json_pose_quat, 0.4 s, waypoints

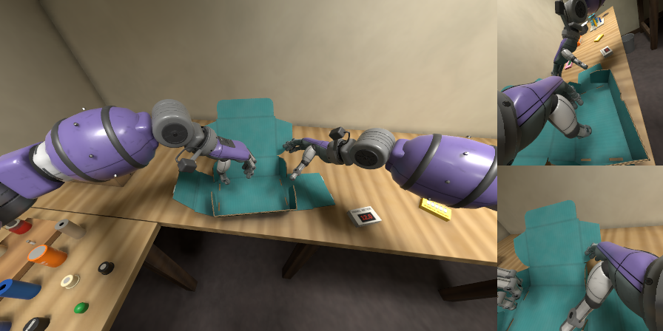R 533 -120 107, -4 72 -70, 99 -6 -11, 96, tips 15 -31 112, 21 124 112, 4 124 114, -12 125 110. L 462 30 118, 3 -3 -100, -39 92 -4, 45, tips 15 -16 124, 21 -77 125, 4 -77 125, -12 -77 121. Base. Head 0 46. Camera 163 0 475, 69 0 -72, 0 -100 0
{"right": {"position": [0.533, -0.120, 0.107], "rotation": [0.303, -0.685, -0.616, -0.245], "gripper": 0.096, "thumb": [0.015, -0.031, 0.112], "index": [0.021, 0.124, 0.112], "middle": [0.004, 0.124, 0.114], "ring": [-0.012, 0.125, 0.110]}, "left": {"position": [0.462, 0.030, 0.118], "rotation": [0.009, -0.199, 0.980, -0.020], "gripper": 0.045, "thumb": [0.015, -0.016, 0.124], "index": [0.021, -0.077, 0.125], "middle": [0.004, -0.077, 0.125], "ring": [-0.012, -0.077, 0.121]}, "base": [0.000, 0.000, 0.000], "head": [-0.001, 0.804]}

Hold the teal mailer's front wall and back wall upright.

{"right": {"position": [0.533, -0.121, 0.107], "rotation": [0.303, -0.685, -0.616, -0.246], "ring": [-0.012, 0.124, 0.109]}, "left": {"position": [0.474, 0.034, 0.088], "rotation": [-0.001, -0.063, 0.998, -0.009], "thumb": [0.015, -0.016, 0.125], "index": [0.021, -0.076, 0.125]}, "head": [0.000, 0.804]}
